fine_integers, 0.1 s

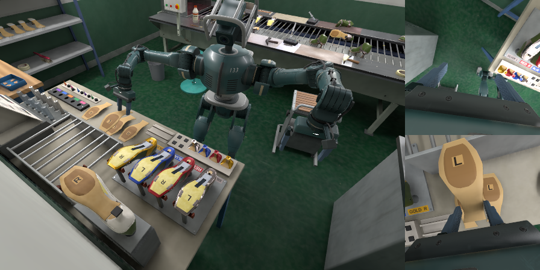R 402 -448 936, 35 -8 -93, -20 -98 1, 52. L 535 393 1127, 0 0 -100, 0 -100 0, 110. Base. Camera 1028 218 1620, -65 -22 -72, -35 94 3
40235,-44836,93584,30349,-3016,5572,5150,53456,39286,112653,31414,14,-1,11000,0,0,0

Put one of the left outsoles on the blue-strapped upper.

42956,-40402,94274,30305,-3027,5950,4011,53451,39285,112658,31402,9,3,11000,-7,-1,0
